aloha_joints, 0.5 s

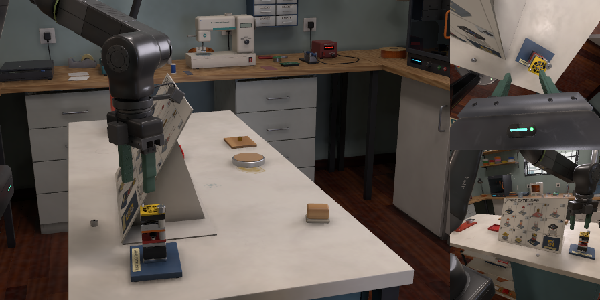R joints 36 45 67 0 68 111, 497 -394 157, 0 1 -100, 54 -84 0, 60. Torso joints 444. Base. Camera 504 -1413 519, 14 95 -29, 99 -15 -2
[0.624, 0.786, 1.171, 0.004, 1.187, 1.942, 0.54, 0.444, 0.000, 0.000, 0.000]

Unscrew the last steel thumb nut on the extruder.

[0.642, 0.897, 0.963, -0.002, 1.279, 2.581, 0.54, 0.444, 0.000, 0.000, 0.000]
